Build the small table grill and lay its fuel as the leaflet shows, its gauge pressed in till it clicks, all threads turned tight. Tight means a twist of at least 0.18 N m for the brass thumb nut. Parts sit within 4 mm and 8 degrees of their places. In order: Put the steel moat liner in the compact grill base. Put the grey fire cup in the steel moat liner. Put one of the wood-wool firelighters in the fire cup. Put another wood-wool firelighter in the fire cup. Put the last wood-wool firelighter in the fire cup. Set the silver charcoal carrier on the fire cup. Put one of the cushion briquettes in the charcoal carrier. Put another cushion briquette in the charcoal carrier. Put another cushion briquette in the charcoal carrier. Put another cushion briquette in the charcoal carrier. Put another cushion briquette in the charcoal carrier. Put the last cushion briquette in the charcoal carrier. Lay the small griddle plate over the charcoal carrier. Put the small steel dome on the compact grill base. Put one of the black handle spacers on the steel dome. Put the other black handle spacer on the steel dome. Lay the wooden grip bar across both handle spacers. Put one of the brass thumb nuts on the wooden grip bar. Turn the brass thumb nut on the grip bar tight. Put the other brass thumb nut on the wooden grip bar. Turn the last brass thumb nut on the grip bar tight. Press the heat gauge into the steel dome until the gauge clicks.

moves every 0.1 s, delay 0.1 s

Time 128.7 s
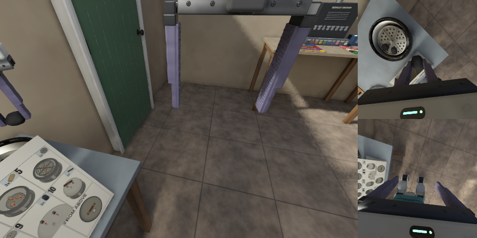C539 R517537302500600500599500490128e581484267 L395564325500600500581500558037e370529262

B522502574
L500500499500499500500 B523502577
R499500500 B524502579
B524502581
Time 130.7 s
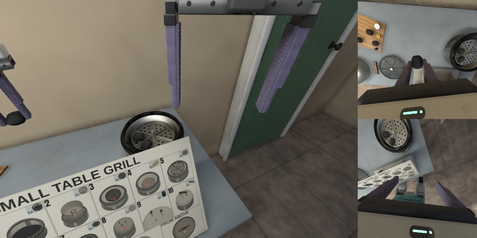C539 R517537302500600500599500490128e582484266 L395564325500600500581500559037e370529262

R500500500
hold
hold
L509504504500506500500
L520509509500513500500
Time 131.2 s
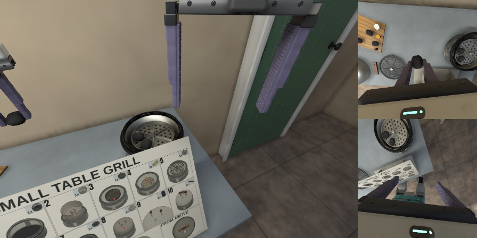C539 R517537302500600500599500490128e582484266 L395564325500600500581500558037e370529262

L535516516500522500500
L547521521500529500500
L554524524500533500500
L556525525500534500500
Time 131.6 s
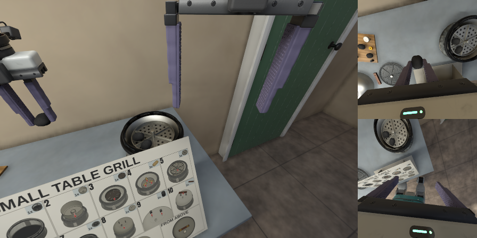C539 R517537302500600500599500490128e582484266 L409571331500600500595500531037e375529270

L556526525501534499500e527500533
L556526525501535499500
L556525525501535499500
L556525525501535500500
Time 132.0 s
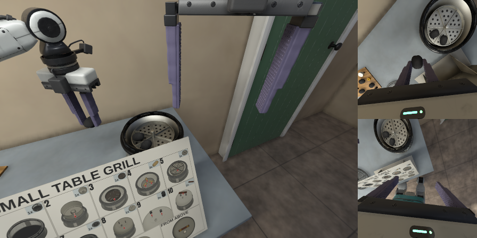C539 R517537302500600500599500490128e582484266 L430581341500600499599500486037e387530285

L556525525501534500500
L555525525501534499500e547507528
L555525525501535499500e551507525
L555524526501535500500e556509521
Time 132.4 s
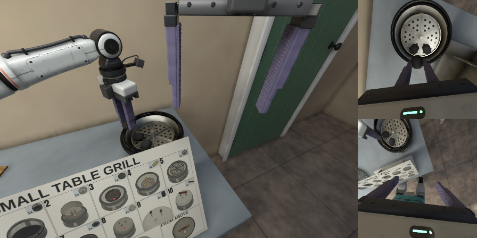C539 R517537302500600500599500490128e582484266 L458593353500600499574500433037e407533299

L553523525501533500500e558509516
L548522523501530500500
L536518517501522499500
L523514511502514499500
